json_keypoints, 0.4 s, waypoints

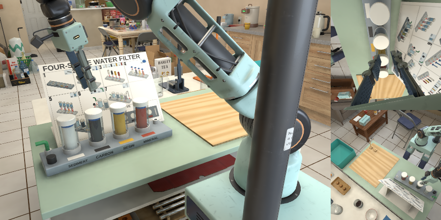R 516 256 239, 9 -25 -96, 95 31 0, 30. Base. Camera -300 415 483, 81 -43 -39, -47 -88 -2
{"arm": {"points": [505.8, 286.1, 354.8, 492.4, 247.7, 239.2, 539.9, 263.3, 239.3]}, "base": [0.0, 0.0, 0.000]}

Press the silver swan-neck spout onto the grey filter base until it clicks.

{"arm": {"points": [491.3, 133.3, 367.9, 488.7, 91.0, 252.9, 531.1, 117.6, 253.0]}, "base": [0.0, 0.1, 0.000]}
